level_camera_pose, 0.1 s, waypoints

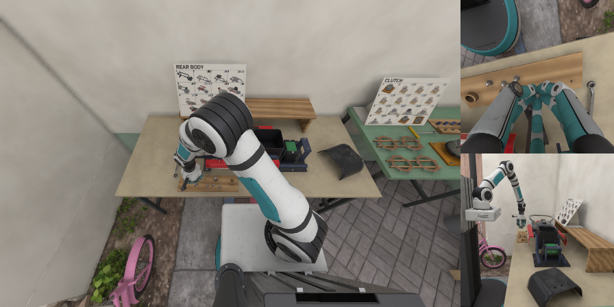R -196 812 347, -1 100 0, -39 0 92, 7, tips 0 -12 146, 12 -4 146, 7 10 146, -7 9 146, -10 -4 145. Base. Head 0 57. Camera 906, 0 84 54, 100 0 0
R451703337499600500461500592007t500500500i500500500m500500500r500500500l500500500 B500500500 E500500

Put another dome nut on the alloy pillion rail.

R451680339500600498446502584000t500510494i486504491m492485490r508490492l511504493 E498501
